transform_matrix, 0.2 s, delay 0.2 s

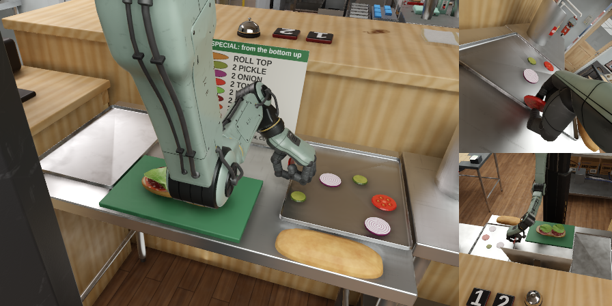R 577 119 13, 0 0 -100, 46 -89 0, 0, tips 22 39 129, 26 63 131, 8 52 89, -13 49 79. Base. Camera -118 -299 609, 61 58 -54, 70 -71 4
matrix: 0.888 0.460 0.001 0.577 0.460 -0.888 0.001 0.119 0.001 -0.001 -1.000 0.013; gripper: 0.000; thumb: 0.022 0.039 0.129; index: 0.026 0.063 0.131; middle: 0.008 0.052 0.089; ring: -0.013 0.049 0.079
base: 0.000 0.000 0.000

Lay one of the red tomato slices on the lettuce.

matrix: 0.888 0.460 0.001 0.577 0.460 -0.888 -0.001 0.119 0.000 0.001 -1.000 0.015; thumb: 0.022 0.044 0.128; index: 0.026 0.062 0.131; middle: 0.008 0.052 0.086; ring: -0.013 0.049 0.076
base: 0.000 0.000 0.001
